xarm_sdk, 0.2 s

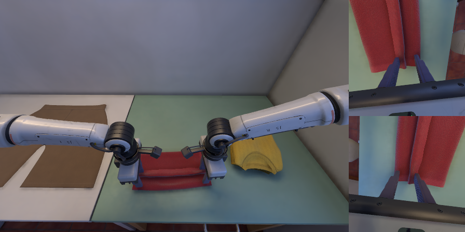R 369 -101 831, 0 0 -100, 99 14 0, 42. L 343 148 831, 0 0 -100, -99 -13 0, 42. Base. Head 3 45. Camera 151 4 1363, 71 4 -71, 5 -100 0
right.set_servo_cartesian([369.4, -100.7, 830.9, -179.8, 0.1, 97.8])
right.set_gripper_position(279)
left.set_servo_cartesian([343.3, 147.6, 831.2, 180.0, 0.0, -82.3])
left.set_gripper_position(280)
base.move(0.0, 0.0, 0.0)
head.move(3.0, 45.1)

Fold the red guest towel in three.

right.set_servo_cartesian([371.4, -100.6, 833.9, -179.8, 0.1, 97.8])
right.set_gripper_position(518)
left.set_servo_cartesian([344.4, 148.6, 834.2, 179.5, 0.0, -82.3])
left.set_gripper_position(519)
base.move(-0.1, 0.0, 0.0)
head.move(3.0, 45.2)
